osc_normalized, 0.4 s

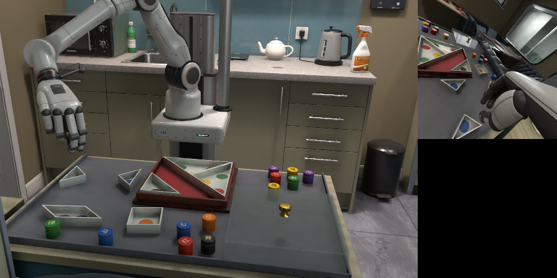R 618 -214 923, 5 5 -100, 71 70 7, 16, tips 22 48 176, 34 85 178, 9 85 178, -14 57 93, -30 55 85. Base. Camera 1637 336 1363, -93 -13 -36, -15 99 2

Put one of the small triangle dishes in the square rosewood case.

[-0.003, 0.003, -0.226, 0.000, 0.000, 0.000, 0.77, 0.000, 0.000, 0.000, 0.000, 0.000, 0.000, 0.000, 0.000, 0.000, 0.000, 0.000, 0.000, 0.000, 0.000, 0.000, 0.000, 0.000, 0.000]
